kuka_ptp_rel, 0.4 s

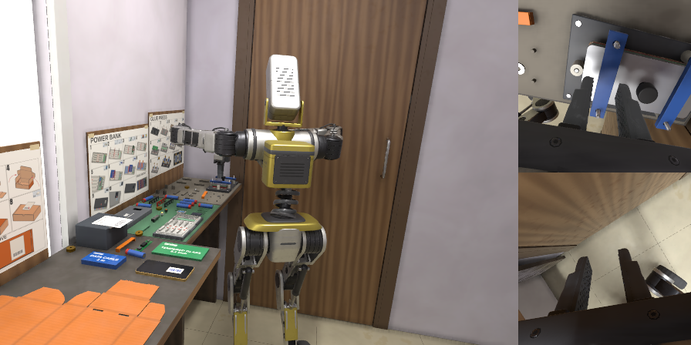R joints 96 31 -97 123 -103 101 -46, 384 -125 124, 28 -27 -92, -68 -74 1, 31. L joints 89 40 -94 91 -91 86 -62, 486 185 79, 0 0 -100, 92 -39 0, 26. Torso joints 366. Base. Camera -1261 397 515, 95 -23 -23, -22 -97 7

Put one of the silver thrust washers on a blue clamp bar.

R: PTP_REL {A1 0.00, A2 0.07, A3 0.00, A4 0.06, A5 -0.01, A6 -0.02, A7 -0.01}
L: PTP_REL {A1 -4.66, A2 12.94, A3 4.79, A4 -2.63, A5 10.99, A6 -1.93, A7 -16.66}
